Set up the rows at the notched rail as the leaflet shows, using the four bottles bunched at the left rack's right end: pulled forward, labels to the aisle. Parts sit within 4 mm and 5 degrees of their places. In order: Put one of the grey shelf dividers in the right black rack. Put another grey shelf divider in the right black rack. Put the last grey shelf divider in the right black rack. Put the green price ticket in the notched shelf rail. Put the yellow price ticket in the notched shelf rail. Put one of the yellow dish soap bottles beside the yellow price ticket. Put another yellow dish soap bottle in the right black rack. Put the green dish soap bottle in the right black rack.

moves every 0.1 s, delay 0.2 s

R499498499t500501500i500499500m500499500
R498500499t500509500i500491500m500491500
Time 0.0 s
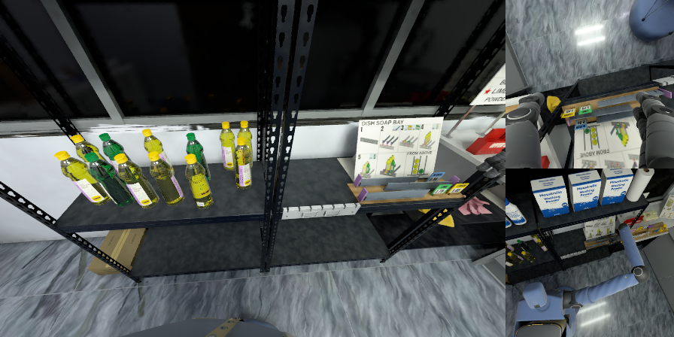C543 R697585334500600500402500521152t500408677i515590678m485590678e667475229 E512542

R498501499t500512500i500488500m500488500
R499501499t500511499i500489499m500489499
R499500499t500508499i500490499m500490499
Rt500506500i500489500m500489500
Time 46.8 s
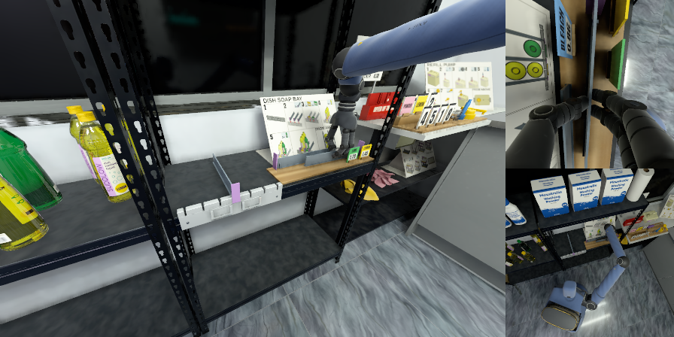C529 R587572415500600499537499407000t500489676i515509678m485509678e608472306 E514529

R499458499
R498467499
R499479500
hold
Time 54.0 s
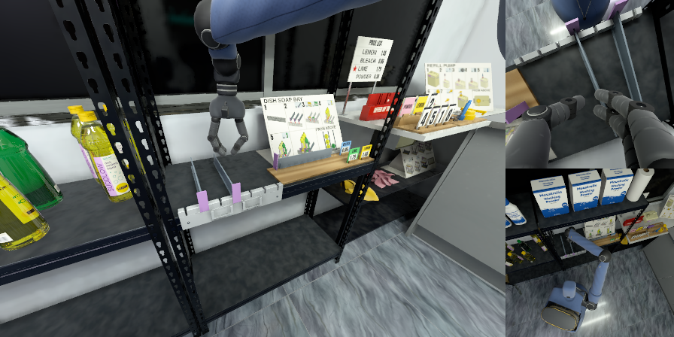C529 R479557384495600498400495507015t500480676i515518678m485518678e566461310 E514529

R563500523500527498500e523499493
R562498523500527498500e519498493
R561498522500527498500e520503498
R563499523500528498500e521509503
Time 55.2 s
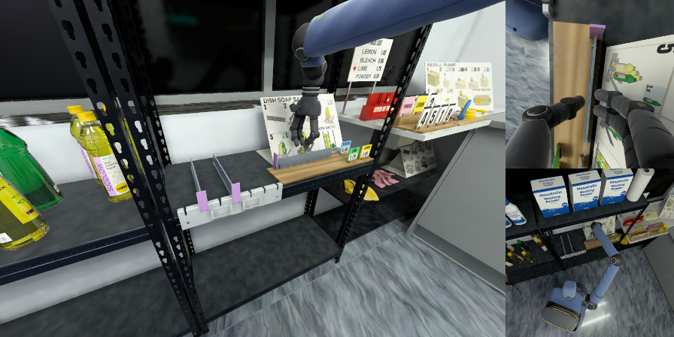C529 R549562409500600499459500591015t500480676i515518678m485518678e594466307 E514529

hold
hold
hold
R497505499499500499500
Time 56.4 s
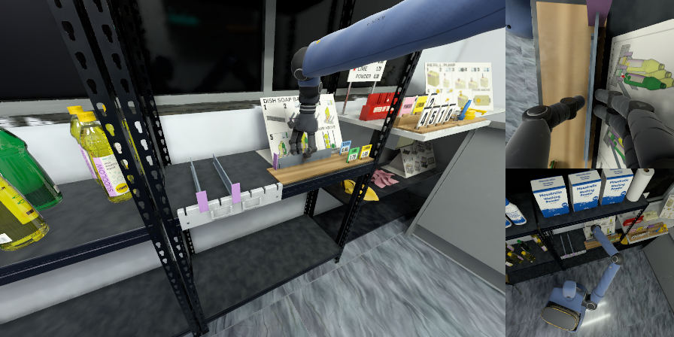C529 R549576409501600498459502591015t500480676i515518678m485518678e596471311 E514529

Rt500504500i500495500m500495500
Rt500505500i500494500m500494500
Rt500505500i500494500m500494500
Rt500505500i500494499m500494499
Rt500505500i500494499m500494499
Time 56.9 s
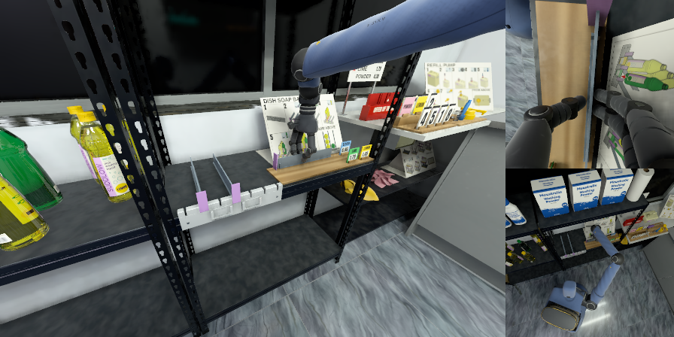C529 R549576409501600498459502591007t500484676i515514679m485514678e596471311 E514529

Rt500502500i500495500m500495500
Rt500508496i500494497m500494497
Rt500516492i500488494m500488494
R499497499t500523487i500483491m500483491
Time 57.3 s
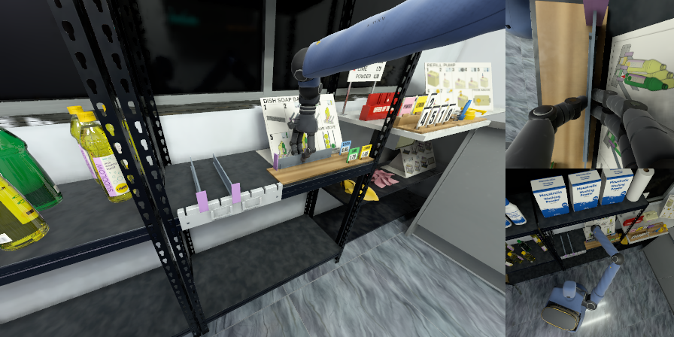C529 R549576409501600498459502591000t500487677i515510679m485510679e596471311 E514529

R499487499t500522488
R499475500i500482492m500483492
R498463500
R499457500e481484491
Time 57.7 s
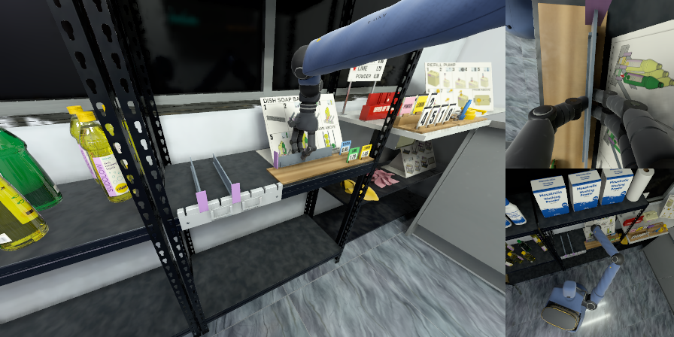C529 R549571409501600498459502591000t500489676i515509678m485509678e595469310 E514529

R499462499e481485492
R498472499e485490496
R499485500e491496500
hold
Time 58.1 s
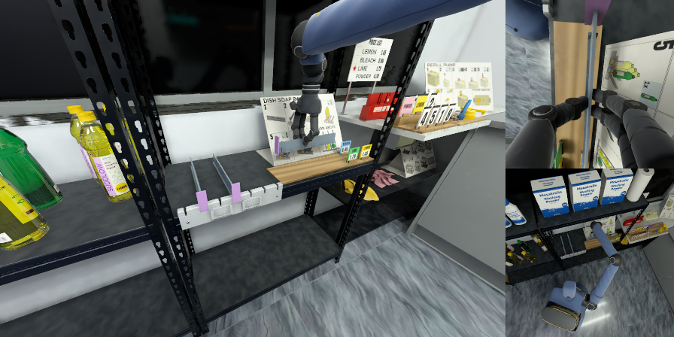C529 R549556409501600499459502591000t500489676i515509678m485509678e589462306 E514529

hold
hold
R491498490500495500500
R482498480500489501500
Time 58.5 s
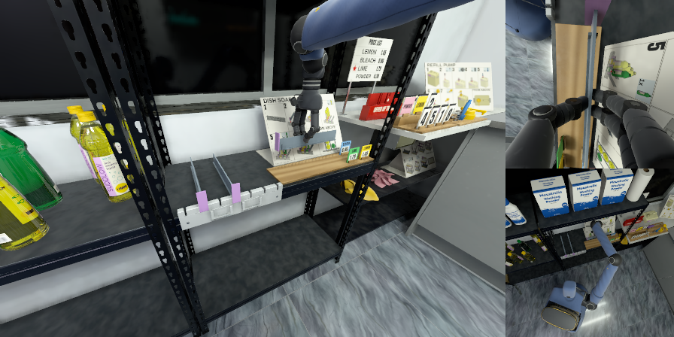C529 R549555410501600498459502591000t500489676i515509678m485509678e588462306 E514529

R472498468501482501500
R464498459501477501500e512488481
R457498451501473502500e510486479
R454498448500471502500e509488480
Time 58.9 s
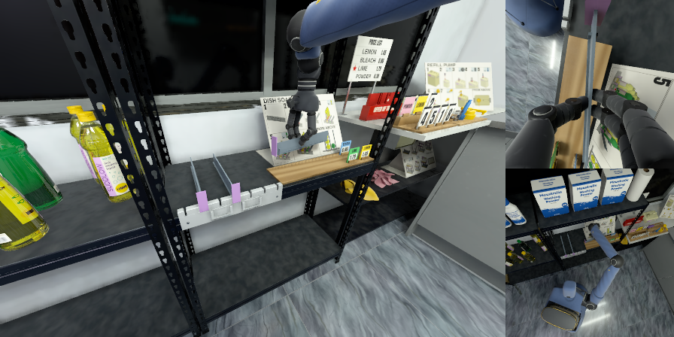C529 R540555400500600499442501581000t500489676i515509678m485509678e591459302 E514529

R454498446500469503500e508489482
R454498448500469503500e506491485
R456499455500471503500e501493490
R459501466500472502500
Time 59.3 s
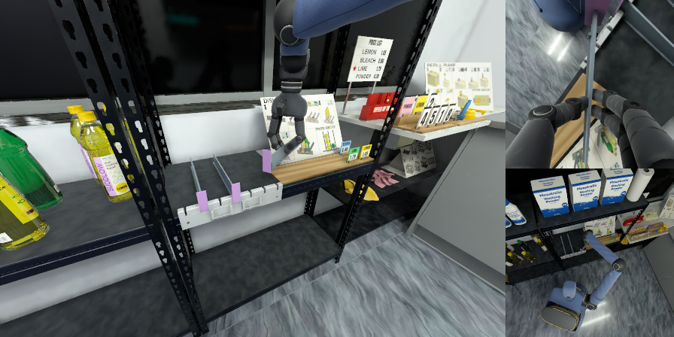C529 R519555376498600501410498544000t500489676i515509678m485509678e595451291 E514529

R463505484499471502500
R467509503499471502500
R470514525499471501500e466505521
R473517539500471501500e457507525
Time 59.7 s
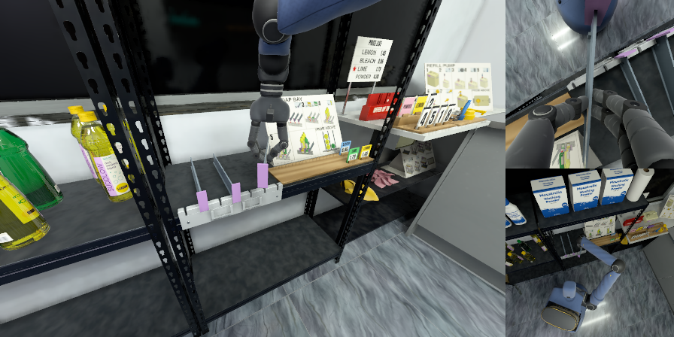C529 R506557368496600500400496509000t500489676i515509678m485509678e591449290 E514529

R477518542500473501500e459510525
R483519535500479501500
R490519522501487501500
R495519510501494500500
